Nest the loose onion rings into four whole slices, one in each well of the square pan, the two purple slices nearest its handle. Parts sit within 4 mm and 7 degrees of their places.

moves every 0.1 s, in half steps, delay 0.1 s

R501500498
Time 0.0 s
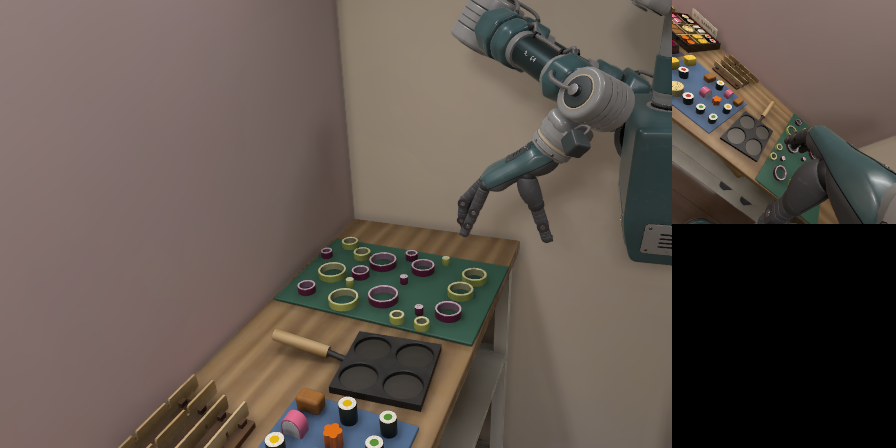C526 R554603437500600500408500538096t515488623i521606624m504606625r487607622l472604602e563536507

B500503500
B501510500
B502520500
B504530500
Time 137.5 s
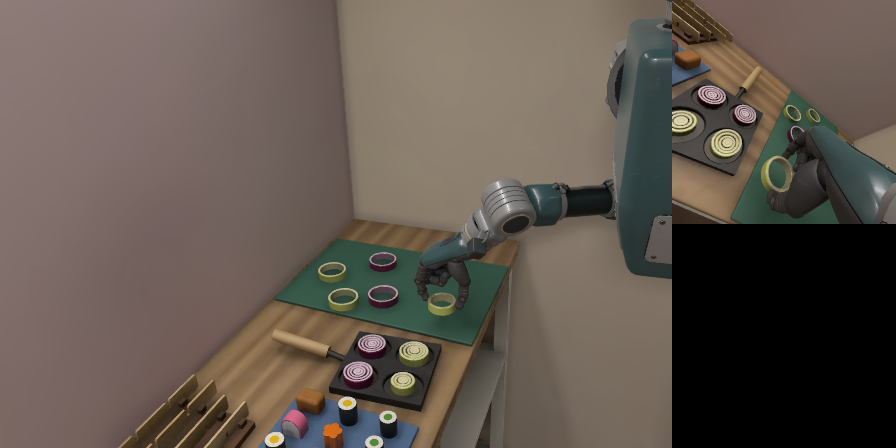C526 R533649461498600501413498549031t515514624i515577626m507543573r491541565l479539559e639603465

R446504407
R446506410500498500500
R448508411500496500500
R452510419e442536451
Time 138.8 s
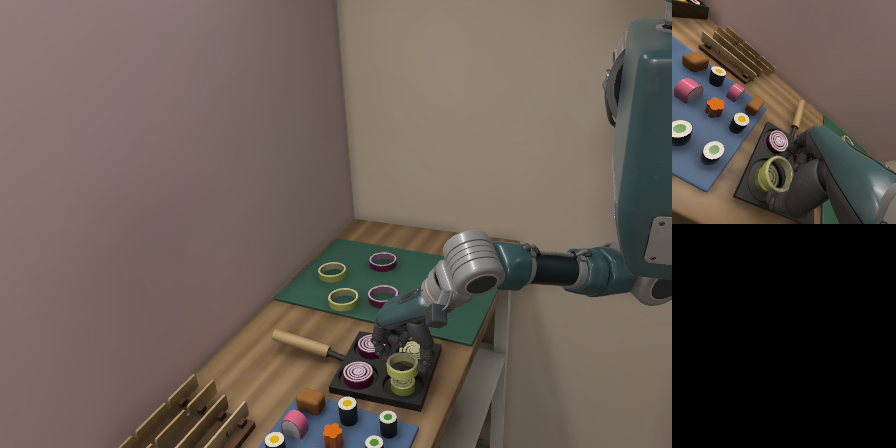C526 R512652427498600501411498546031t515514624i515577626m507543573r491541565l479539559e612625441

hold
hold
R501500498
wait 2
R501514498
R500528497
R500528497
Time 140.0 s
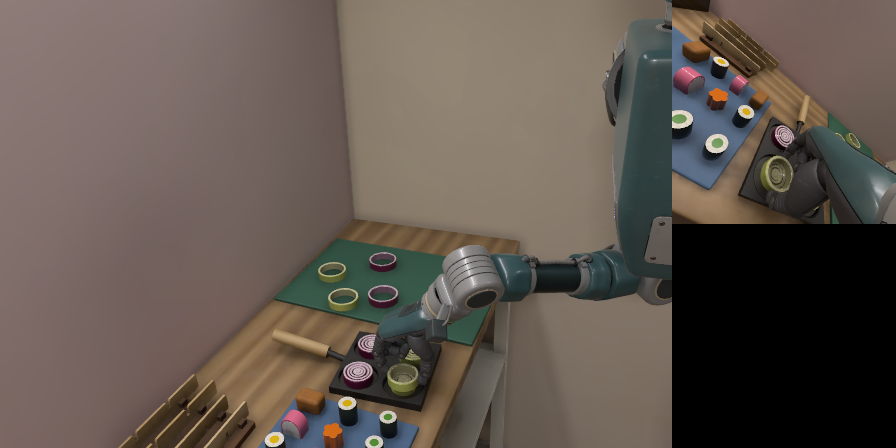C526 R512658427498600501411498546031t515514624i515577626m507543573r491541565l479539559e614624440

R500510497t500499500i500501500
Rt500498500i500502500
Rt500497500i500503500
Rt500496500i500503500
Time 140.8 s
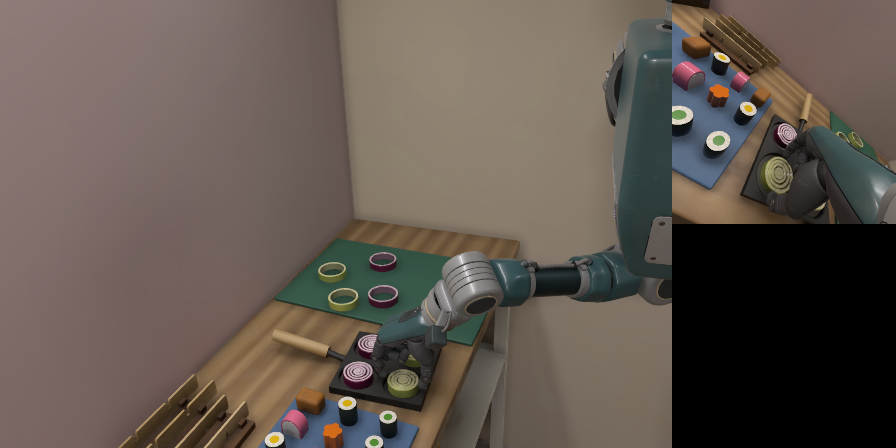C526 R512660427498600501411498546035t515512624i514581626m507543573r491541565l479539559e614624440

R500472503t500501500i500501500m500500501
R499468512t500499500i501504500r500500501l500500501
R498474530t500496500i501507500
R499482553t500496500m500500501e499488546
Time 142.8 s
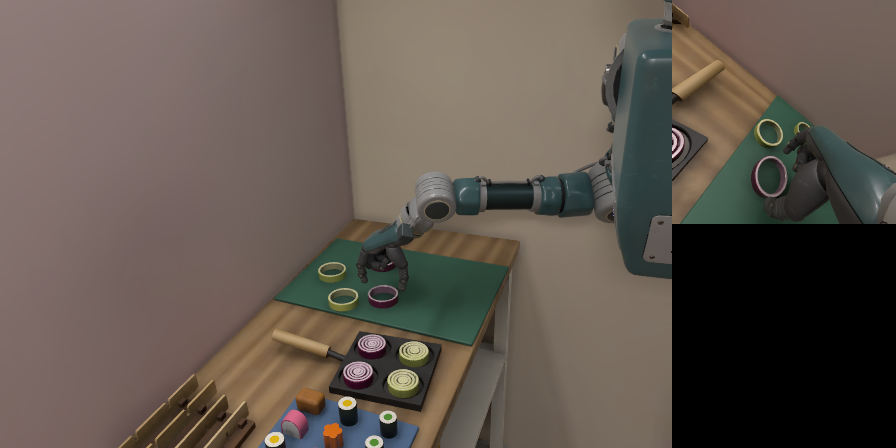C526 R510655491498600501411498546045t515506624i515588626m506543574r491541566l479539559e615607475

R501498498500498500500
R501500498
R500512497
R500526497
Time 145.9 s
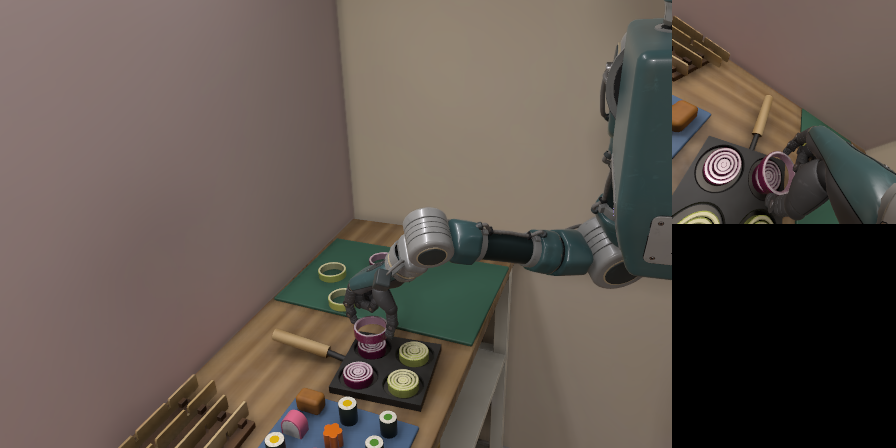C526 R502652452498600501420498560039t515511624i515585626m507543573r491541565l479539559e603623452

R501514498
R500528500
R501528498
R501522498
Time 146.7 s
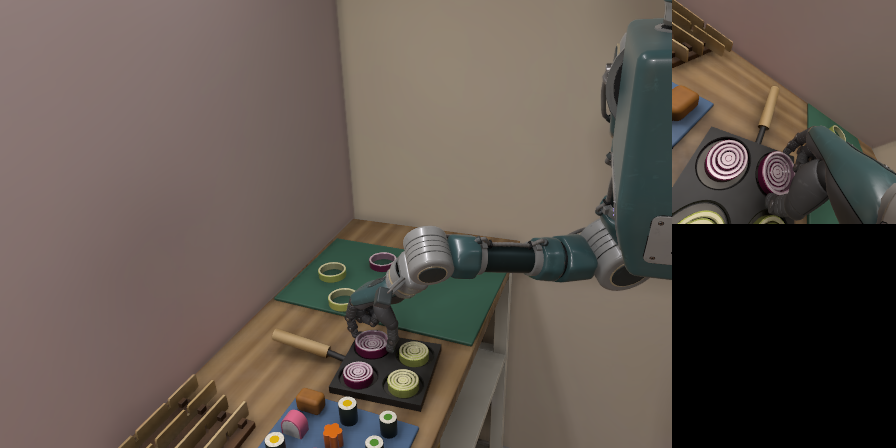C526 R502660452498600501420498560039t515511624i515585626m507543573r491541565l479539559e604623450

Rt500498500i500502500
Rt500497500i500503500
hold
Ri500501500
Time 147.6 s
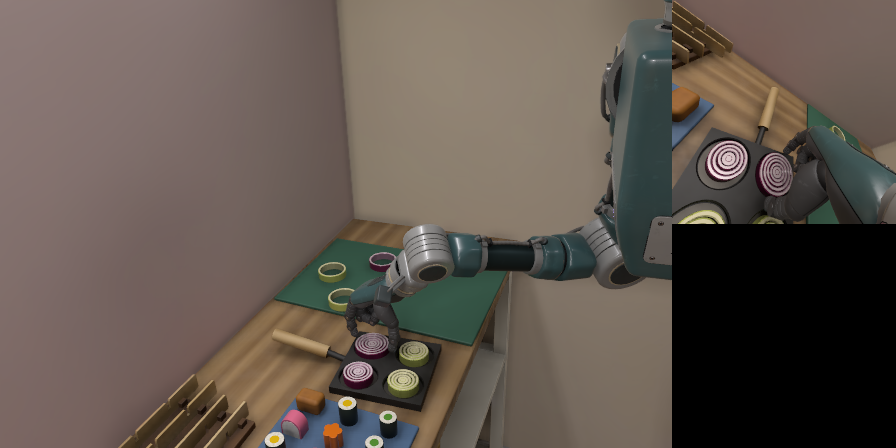C526 R502658452498600501420498560043t515507624i515587626m507543573r491541565l479539559e604623451

R489472529t500499500
R482478549m500500501
R478484572
R473490586
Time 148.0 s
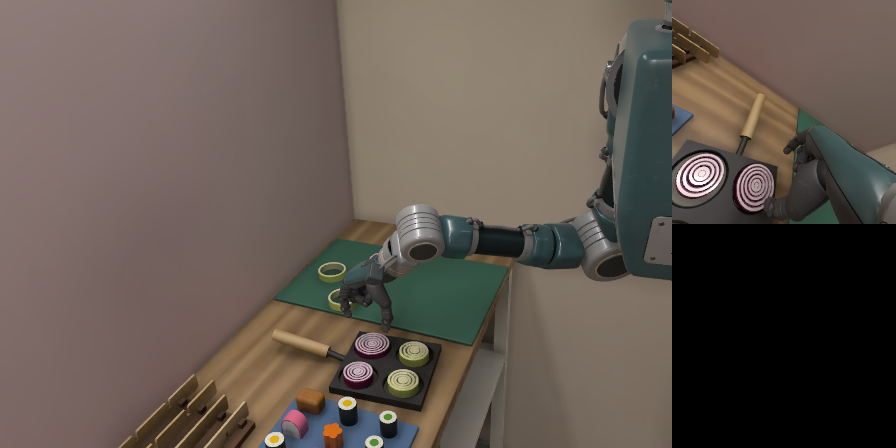C526 R499653461498600501420498560045t515506624i515588626m507543574r491541566l478539559e601622455

R471494592
R470500589
R473506582
R478508568
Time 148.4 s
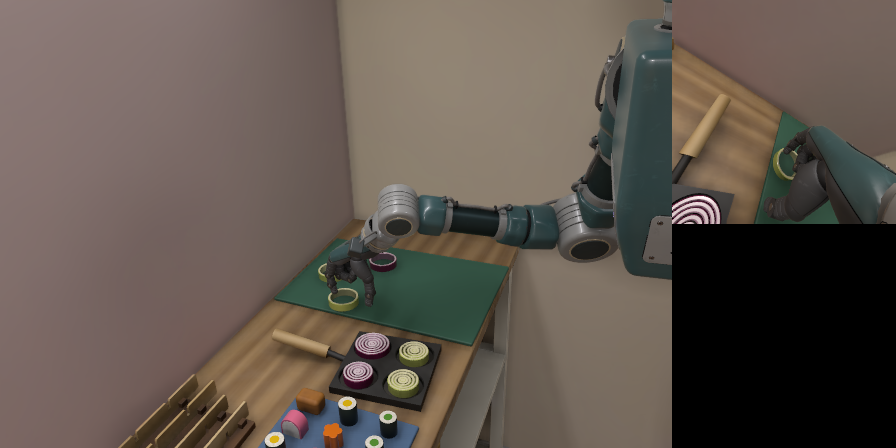C526 R492652481498600501420498560045t515506624i515588626m506543574r491541566l478539559e596618464

R485508548
R491506530
R496502512
hold
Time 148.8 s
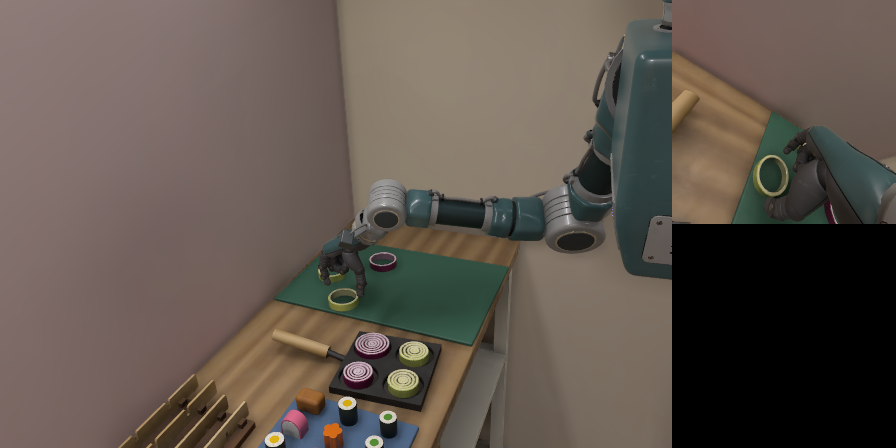C526 R489654491498600501420498560045t515506624i515588626m506543574r491541566l478539559e593615468

hold
hold
R501500498
R500508500
R500520500
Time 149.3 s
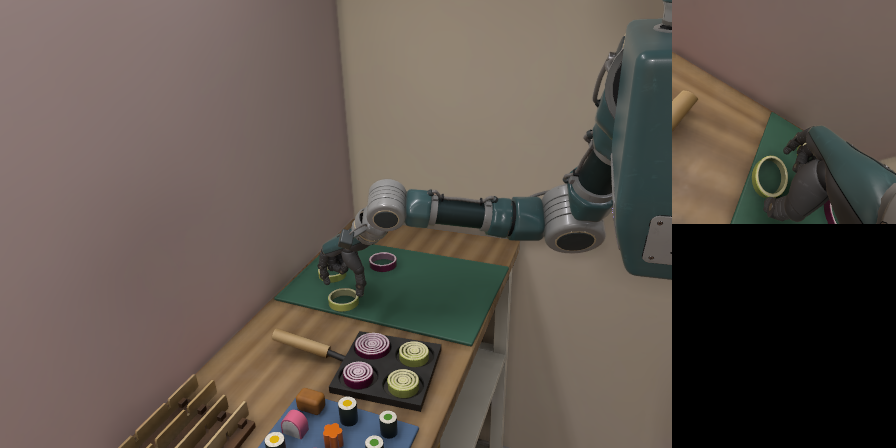C526 R489655491498600501420498560045t515506624i515588626m506543574r491541566l478539559e593615468

R500526500
R498524499
R500516497t500505500i500496500
R501510496
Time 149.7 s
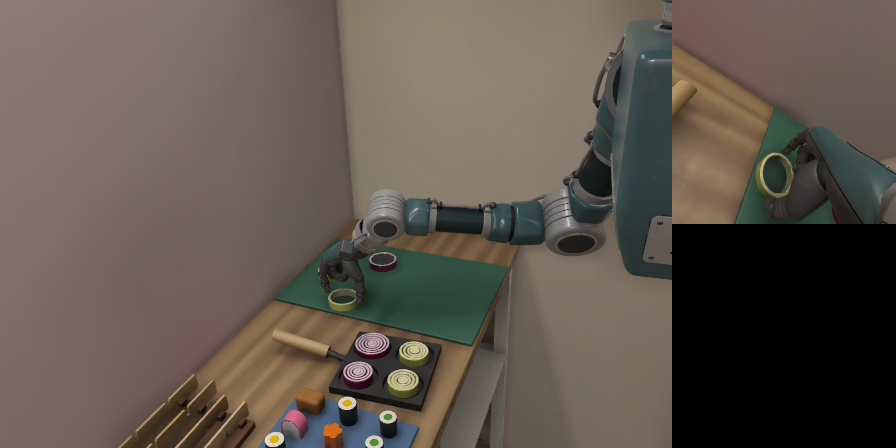C526 R489660491498600501420498560045t515506624i515588626m506543574r491541566l478539559e592616467

R502506497i500496500
R501502498t500504500i500495500
Rt500501500i500499500
Rm500500499r499500499l501500499
hold
R501494498i500499500
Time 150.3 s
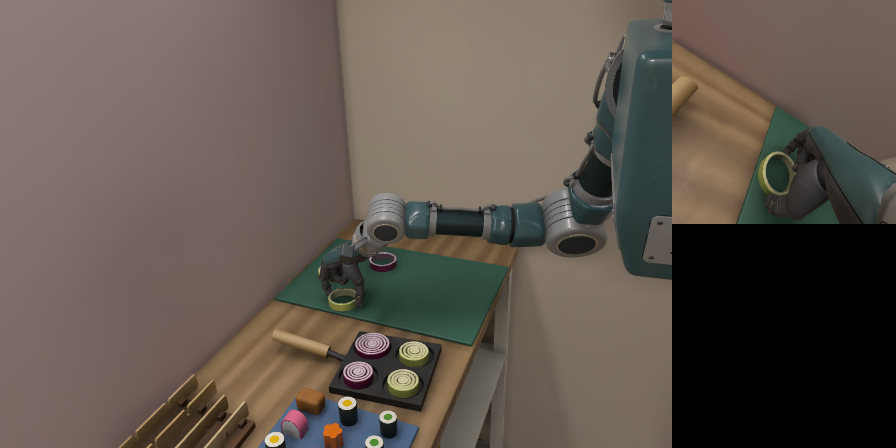C526 R489661491498600501420498560039t515510624i515584625m506543574r490541566l479539559e592616466

R501486498m500500499r500500499
R502474494e501492513
R505466489
R510460475
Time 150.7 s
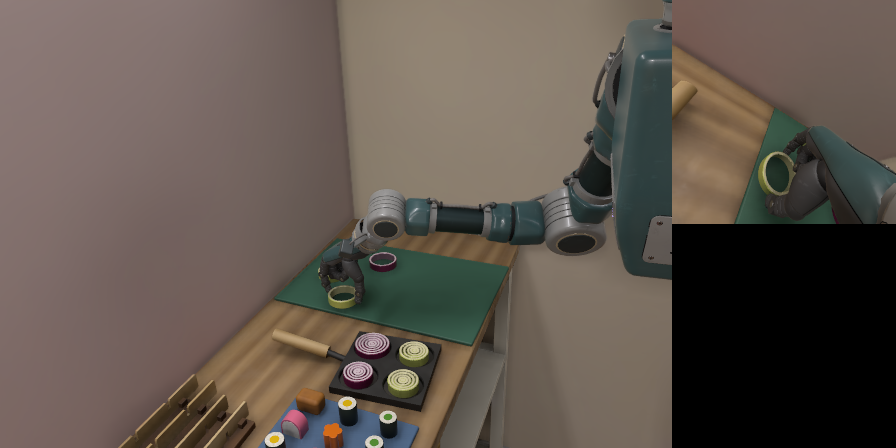C526 R489658491498600501420498560039t515510624i515584625m507543573r490540565l479539559e593616467

R517460456
R525466431
R534480408
R539488398
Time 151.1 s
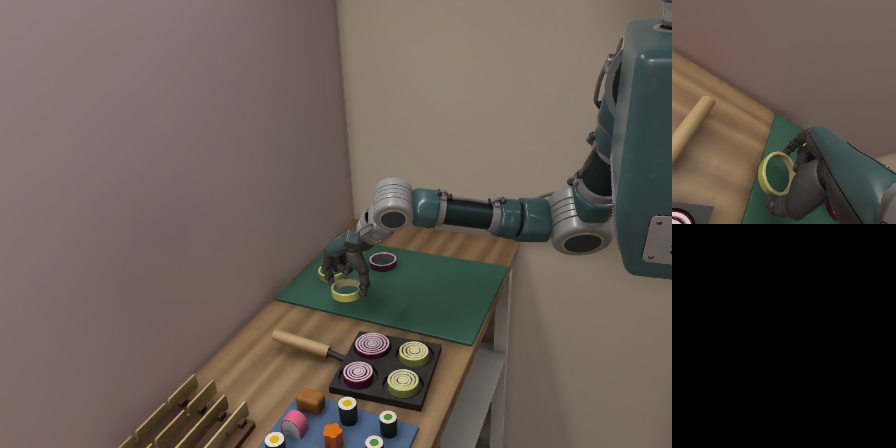C526 R492651482498600501420497560039t515510624i515584625m507543573r490540564l479539558e596616466

R540494393
R539496395
R539500395
R539504395
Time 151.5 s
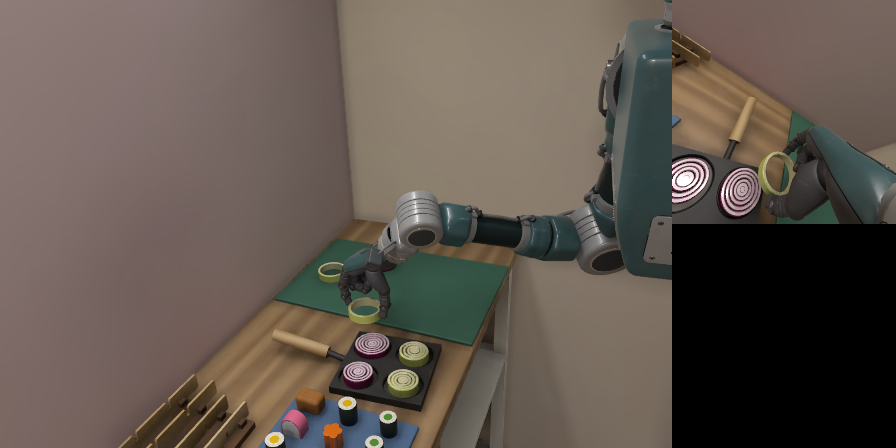C526 R501649460498600502420497560039t515510624i515584625m507543573r490540564l479539558e602621457

R539508395e522514452
R536510402
R532510415
R526510433
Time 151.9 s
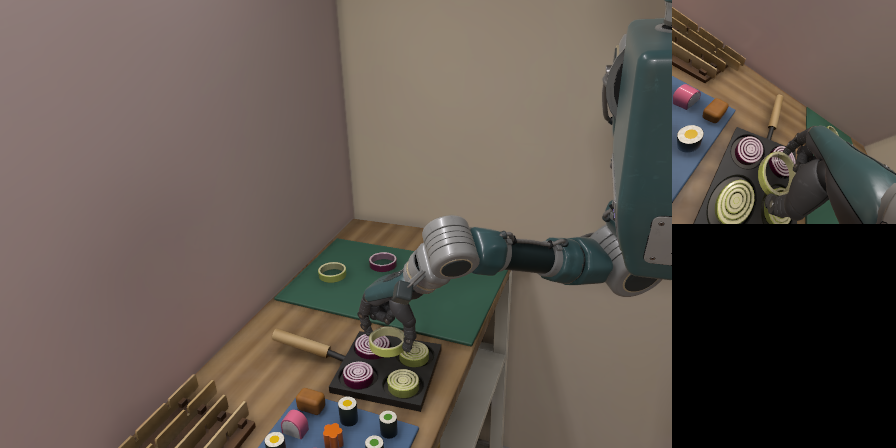C526 R509650438498600501420497560039t515510624i515584625m507543572r490540564l479539558e607624446

R518508454
R510504473
R504502488
hold
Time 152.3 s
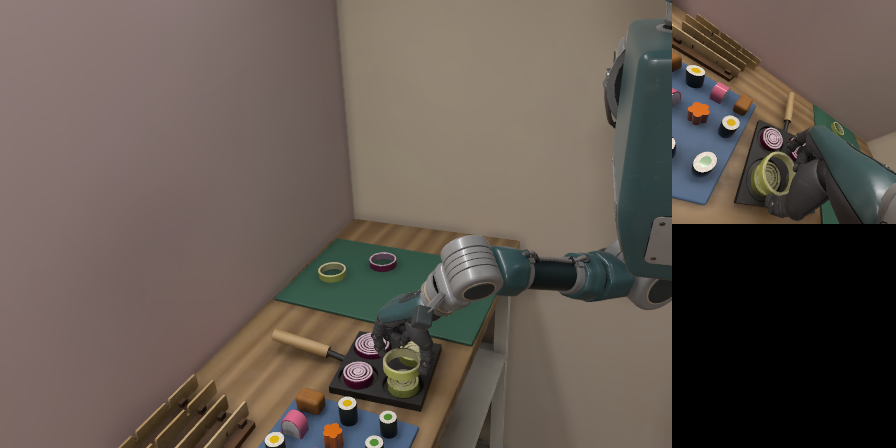C526 R513652427498600501420497560039t515510624i515584625m507543572r490540564l479539558e610626439

hold
hold
R500514500
R500530500
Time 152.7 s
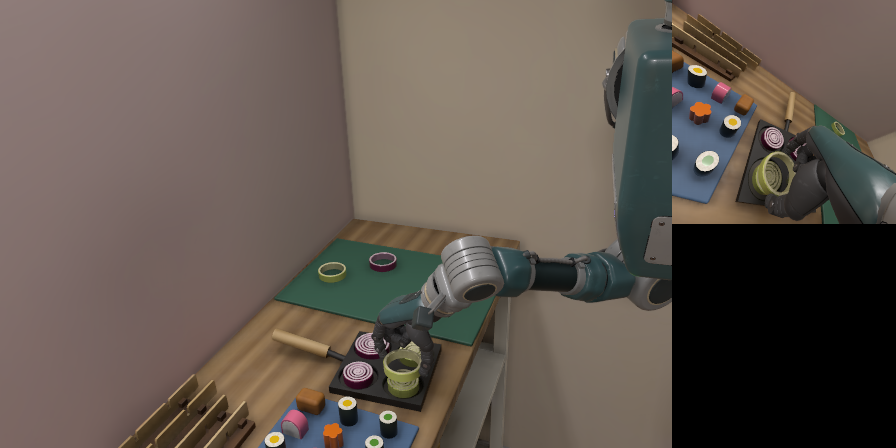C526 R513652427498600501420498560039t515510624i515584625m507543572r490540564l479539558e610626439

R500530500
R500522500
R500518497
R501518496e499500504
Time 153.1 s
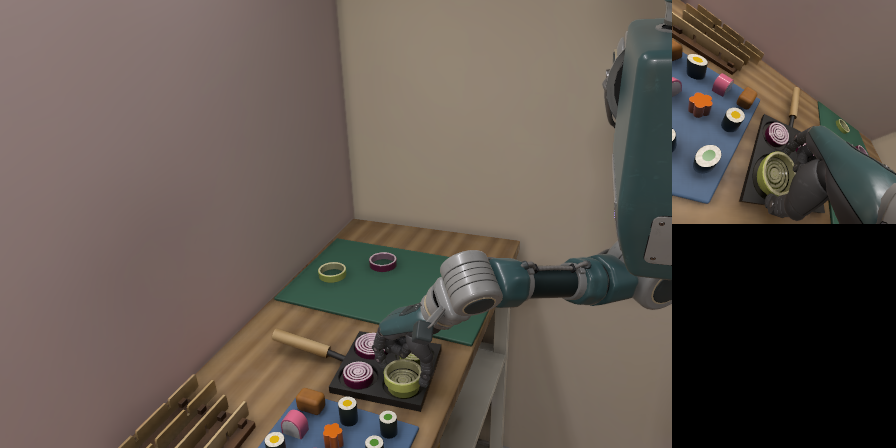C526 R513658427498600501420498560039t515510624i515584625m507543572r490540564l479539558e611625439

R501514496i500499500e499500504
R500508497t500499500i500501500e499498502
Rt500498500i500502500
Rt500497500i500503500
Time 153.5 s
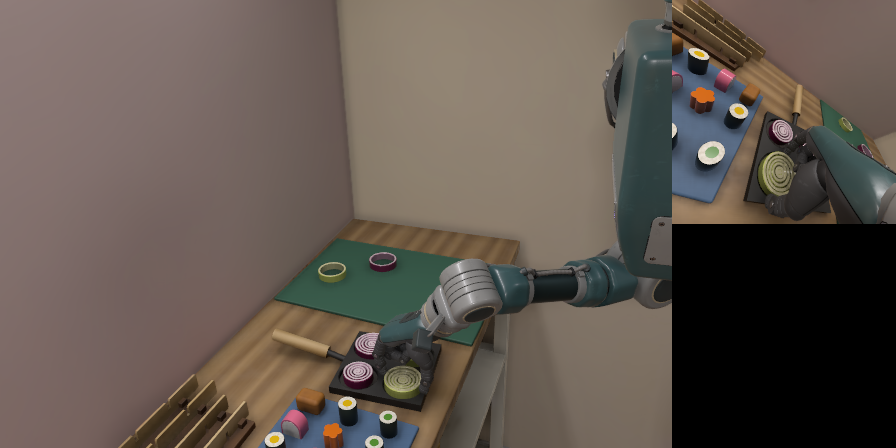C526 R513661427498600501420498560040t515510624i515585625m507543572r490540564l479539558e612625440

hold
Ri500501500
R501498498
R501490498
R501480498t500499500
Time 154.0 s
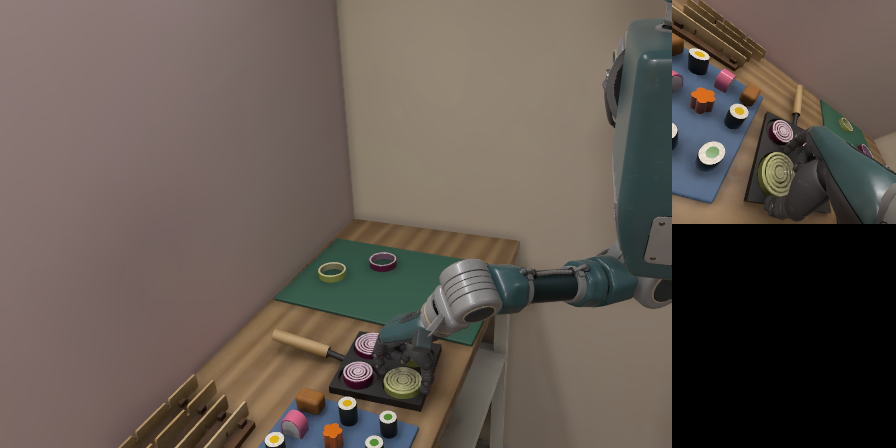C526 R513660427498600501420498560043t515507624i515587625m507543572r490540564l479539558e612625440

R499472502m500500501r500500501l500500501
R495468511t500499500i500501500
R489476529
R484484550501502498500m500500501r500500501
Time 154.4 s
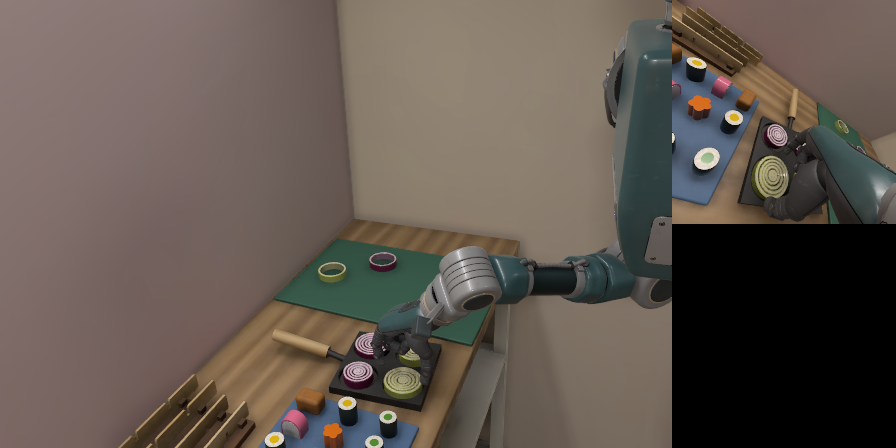C526 R512655428498600501420498560044t515506624i515587625m507543573r490540565l479539559e610625440

R478488572
R471490588500500500500e482486556
R470492594e483482562
R468492595
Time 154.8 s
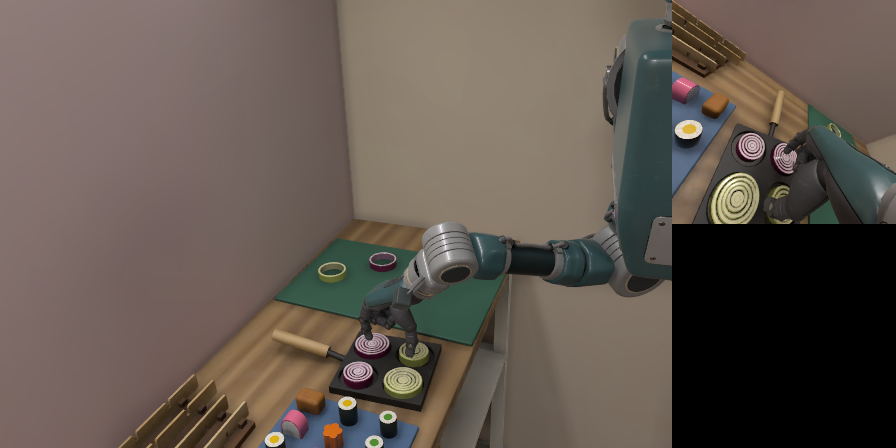C526 R507652443499600501420498560045t515506624i515588625m507543574r490540566l479539559e607624449

R468492595
R470494594
R471496592
R470498594
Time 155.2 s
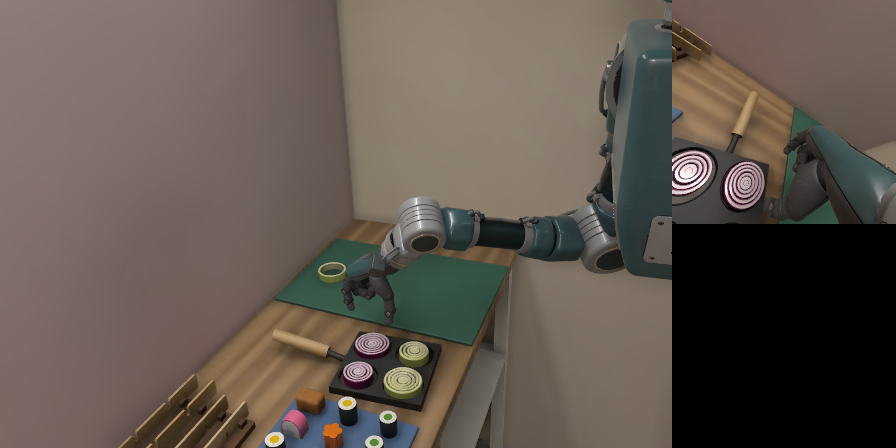C526 R500651465499600501420498560045t515506624i515588625m507543574r490540566l479539559e602620460

R470498594
R470500594
R471502592
R471502592
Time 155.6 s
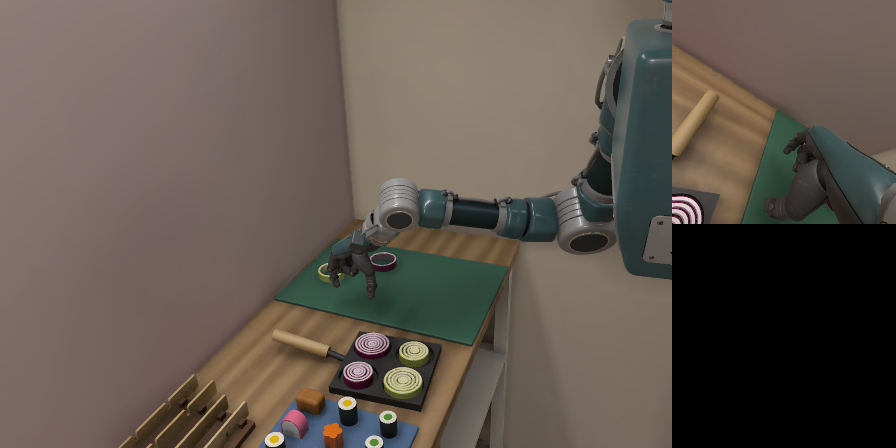C526 R493652486499600501420499561045t515506624i515588625m507543574r490540566l479539559e596615468

R470504594
R471504592
R473506582
R478504568
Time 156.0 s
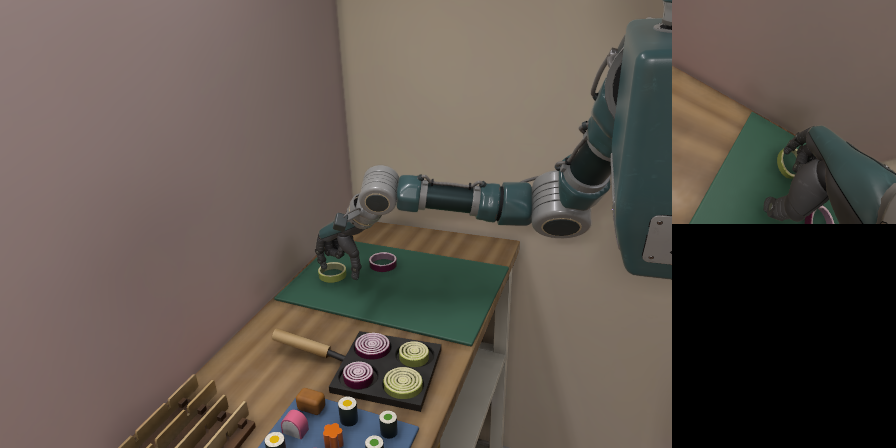C526 R487653507499600501420499561045t515506624i515588625m507543574r490540566l479539559e588610475

R485504548
R492502529
R496500512
hold
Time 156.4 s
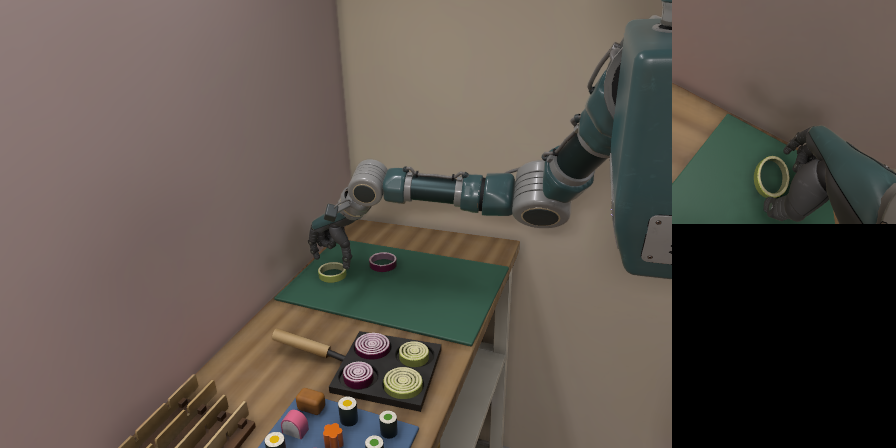C526 R483654519499600501420498561045t515506624i515588625m507543574r490540566l479539559e582607478

hold
hold
R502498497499500502500
R502502497
R503514500
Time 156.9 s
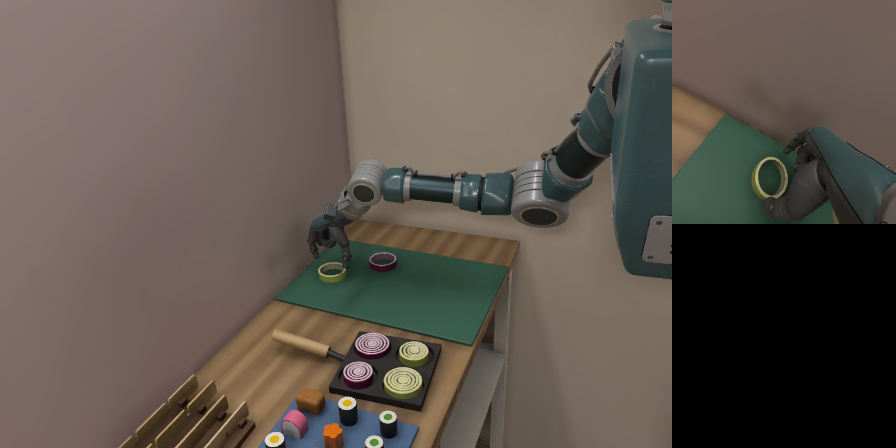C526 R483654519498600501421498561045t515506624i515588625m507543574r490540566l479539559e582607478

R503524500
R501526498
R501520498t500502500i500498500
R501514498t500505500i500496500
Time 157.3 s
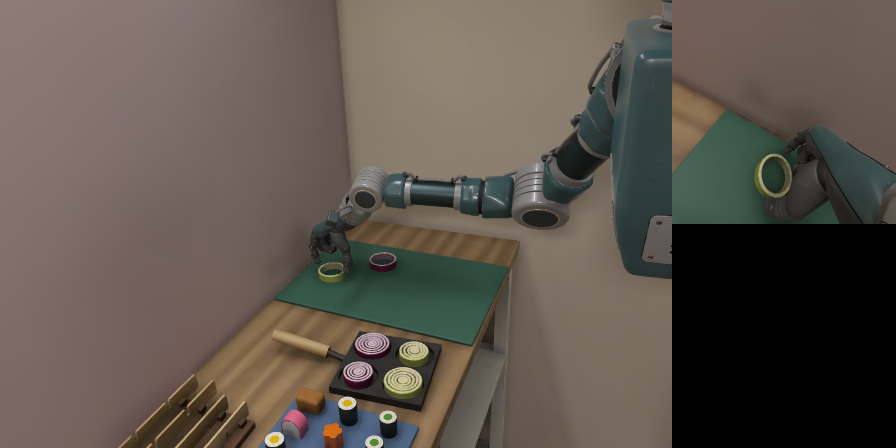C526 R483659520498600501421498561045t515506624i515588625m507543574r490540566l479539559e582607477

R502508497i500495500
Rt500504500i500495500
Rt500499500i500499500
Rt500501500r500500499
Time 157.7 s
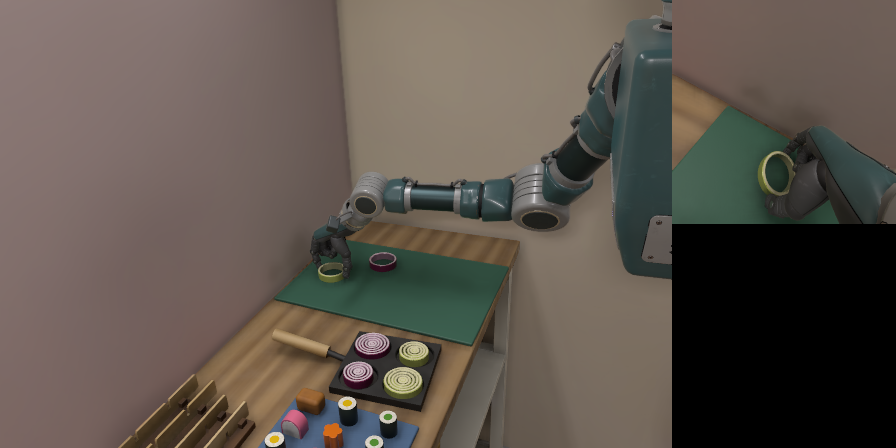C526 R483661520498600501421498561039t515510624i515584625m507543574r490540566l479539559e582608476

Rm500500499l500500499
R500498497i500499500
R500490497r500500499
R502480497m500500499e502492511
R503468495
R507462487
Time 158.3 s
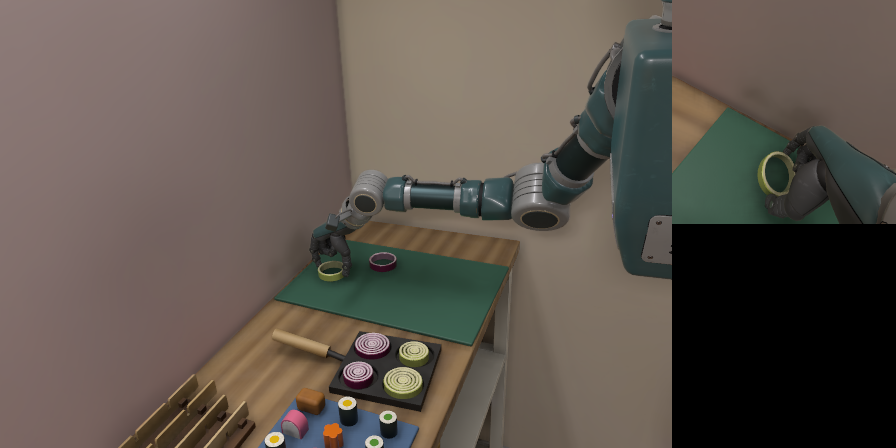C526 R483659520498600501421498561039t515510624i515584625m507543573r490540565l478539559e582607477

R515460469501502498500
R526462450501504498500
R535474431500504500500
R541486416500504500500
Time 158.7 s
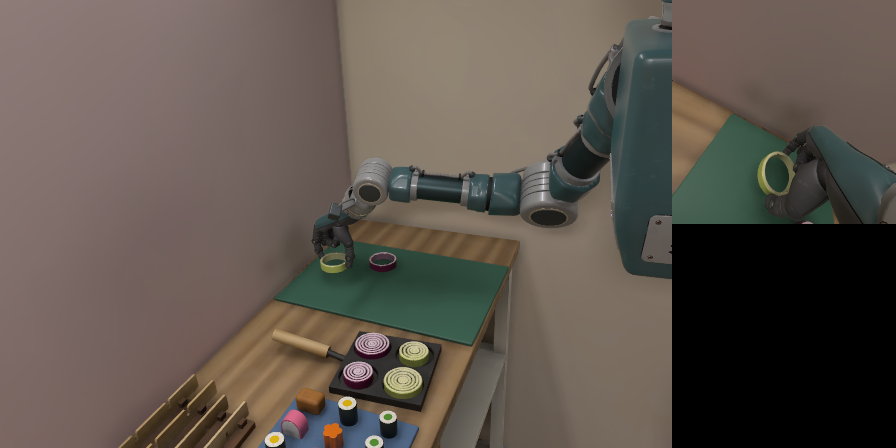C526 R486651514499600502421498562039t515510624i515584625m507543572r490540565l478539559e587608477

R544492411500506500500
R545492409500506500500
R543494410500506500500
R543498410500506500500
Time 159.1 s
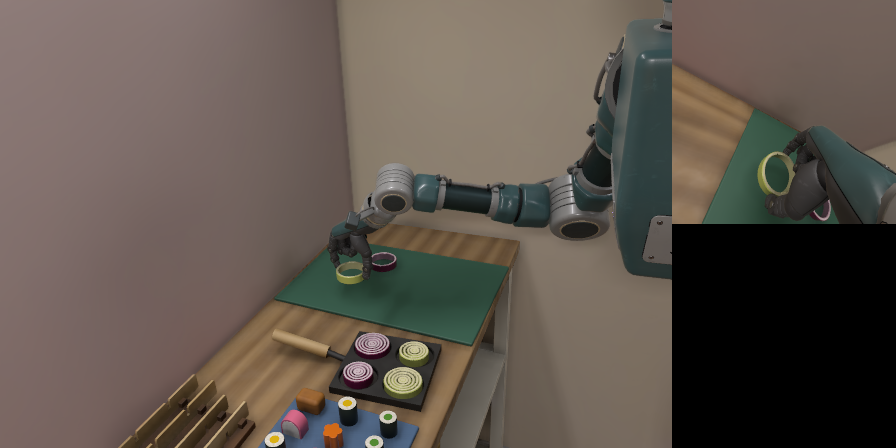C526 R495649495498600502424497565039t515510624i515584625m507543572r490540565l478539559e598613472

R544500411500506497500
R545502409500506497500
R543502410500506500500e534516463
R544504408500506500500e532514462
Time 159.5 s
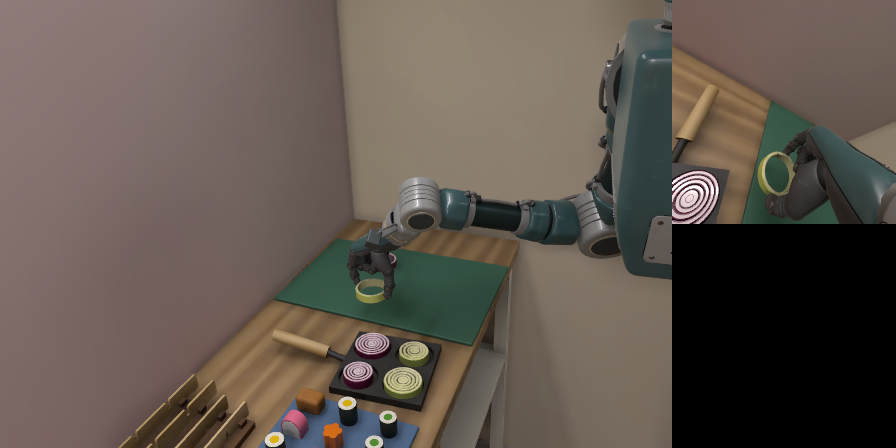C526 R505649476498600502427498568039t515510624i515584625m507543572r490540565l478539559e606617463

R544506411500506500500
R543510413498506499500
R540510420
R533508433501504498500
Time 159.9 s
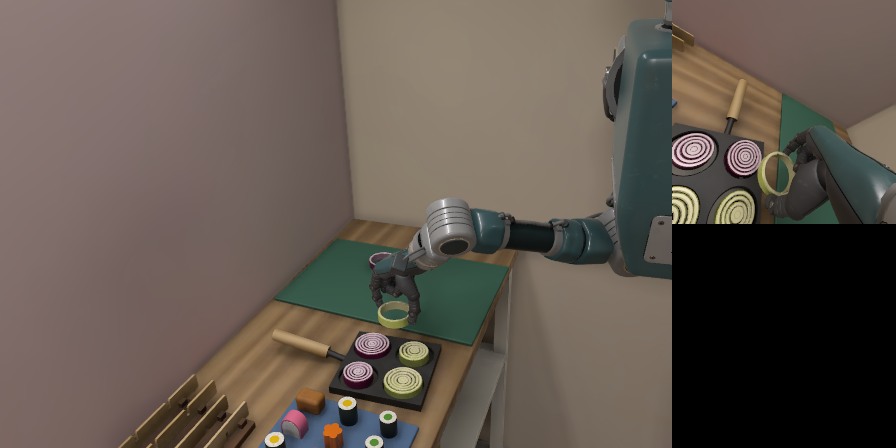C526 R514650457498600502430497572039t515510624i515584625m507543572r490540565l478539559e613621453

R525506451
R513504468500502500500
R506504485
R502502494
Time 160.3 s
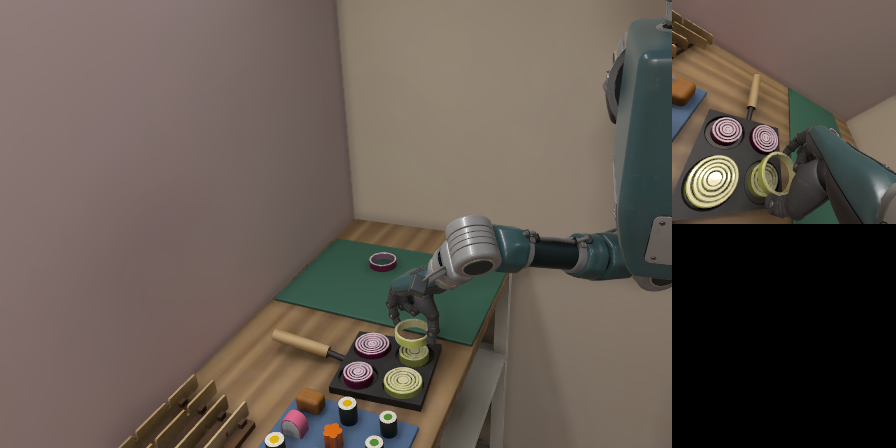C526 R519651446498600502432497573039t515510624i515584625m507543572r490540565l478539559e617622446

hold
hold
R500514497
R500530497
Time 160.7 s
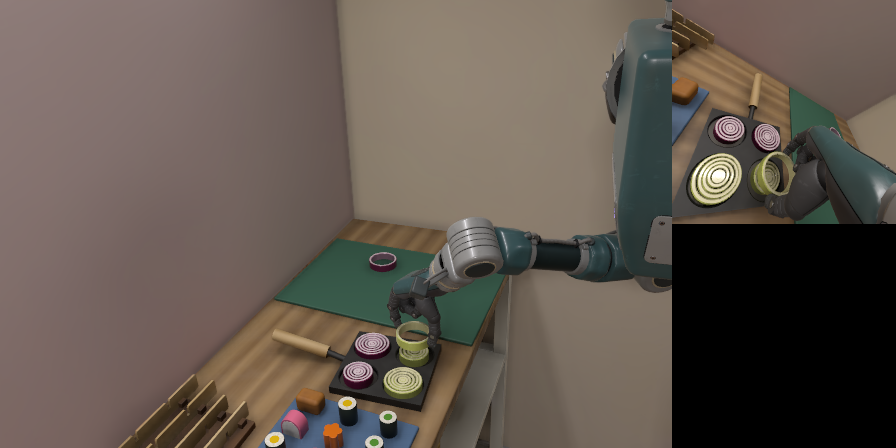C526 R520652445498600502432498573039t515510624i515584625m507543572r490540565l478539559e617622446

R500530497
R500522497
R500520497
R501518498e504498505
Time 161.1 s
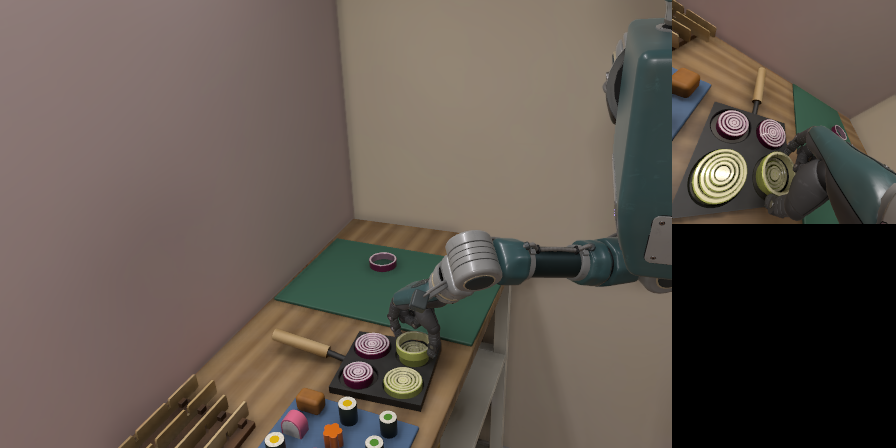C526 R519657445498600502432498573039t515510624i515584625m507543572r490540565l478539559e618622445

R501514498t500501500e504498508
R501508498t500499500i500501500
Rt500498500i500502500
Rt500497500i500503500
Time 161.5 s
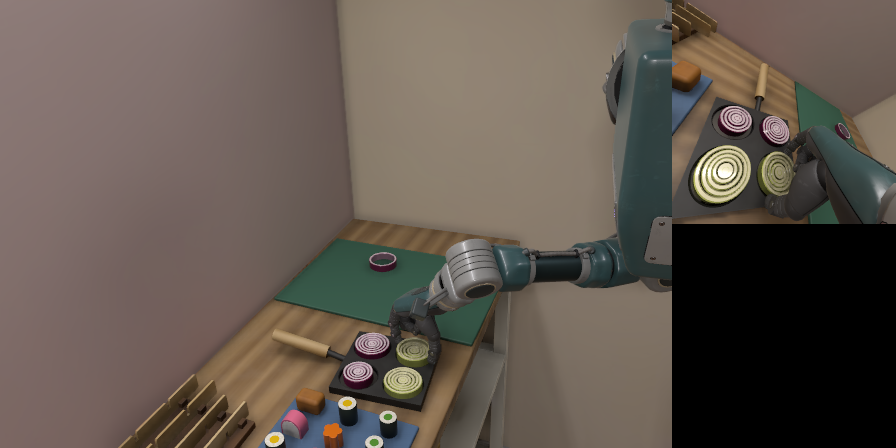C526 R520660445498600502432498573039t515510624i515584625m507543572r490540565l478539559e618622446

hold
hold
R502492497t500497500
R501482498t500497500
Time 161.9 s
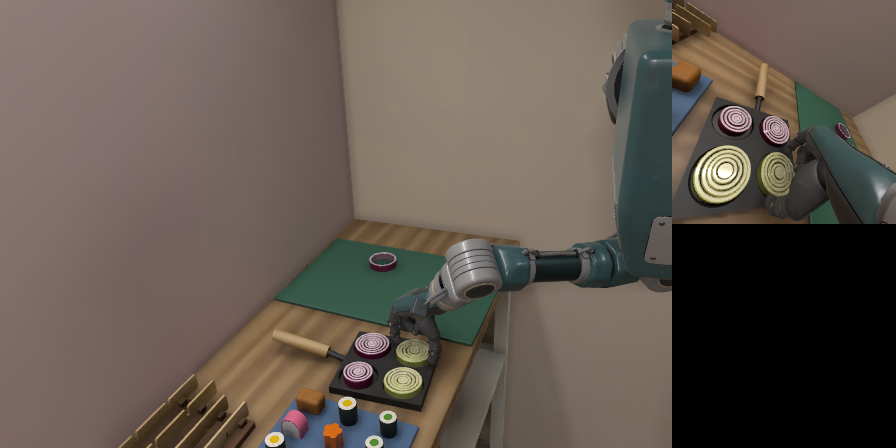C526 R519660445498600501432498573042t515509624i515587625m507543572r490540565l478539559e618622446

R500472503m500500501r500500501
R499468512l500500501
R497472535500498500500i500501500
R494480560500496500500m500500501
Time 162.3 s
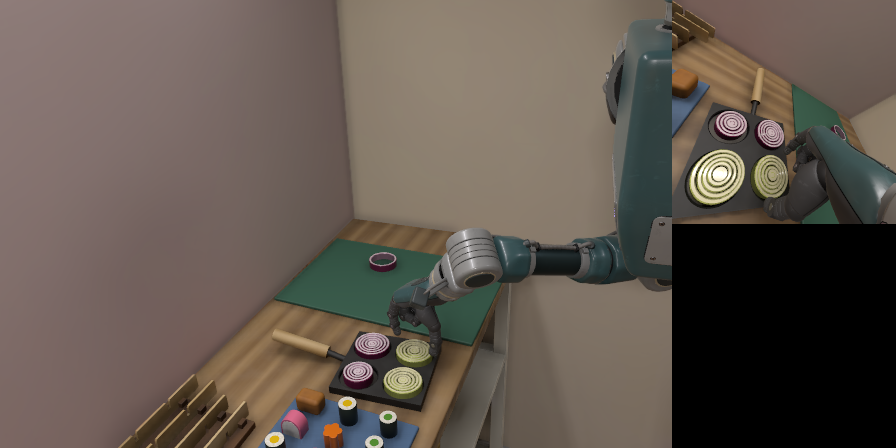C526 R520655446498600502432498573044t515506624i515587625m507543573r490540565l478539559e618622447

R492486583500494500500
R492488600500494500500e506466571
R489490608500494500500e505462575
R489492608500492500500
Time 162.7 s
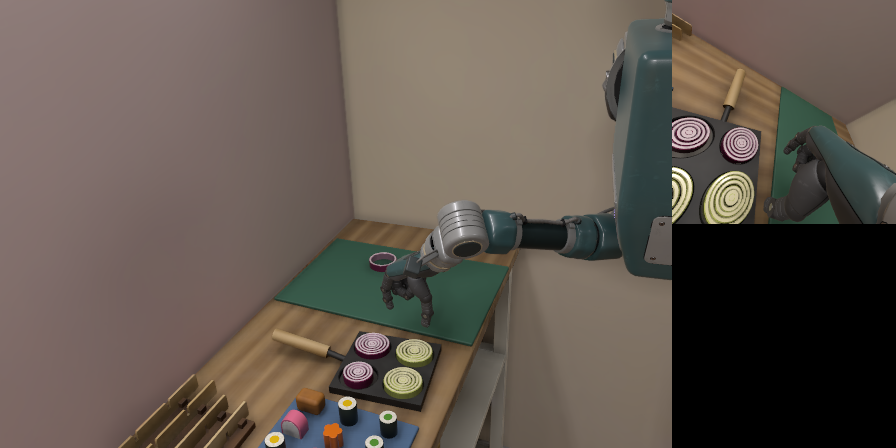C526 R518652464499600501429498571045t515506624i515588625m507543574r490540566l478539559e618617458

R490494606502492501500
R492496607502494501500
R492500607500494500500
R491500609500492500500
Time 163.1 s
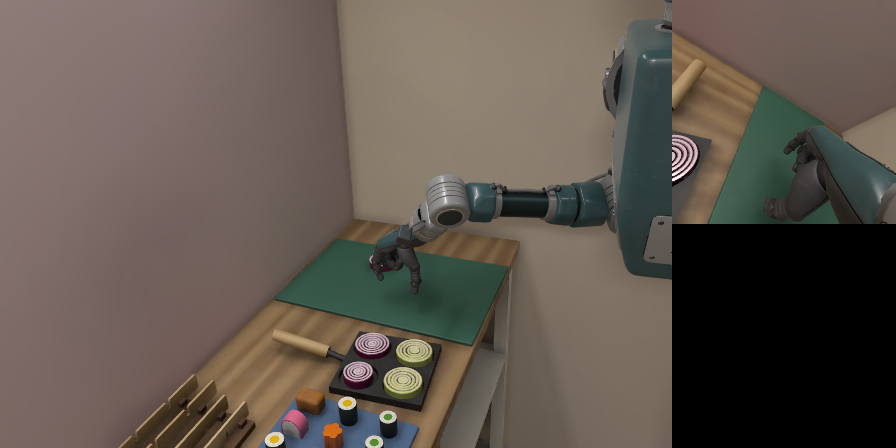C526 R516651488499600501426498567045t515506624i515588625m507543574r490540566l478539559e618609471

R491502609502492501500
R490504606502494501500
R492506593502494501500
R494506577
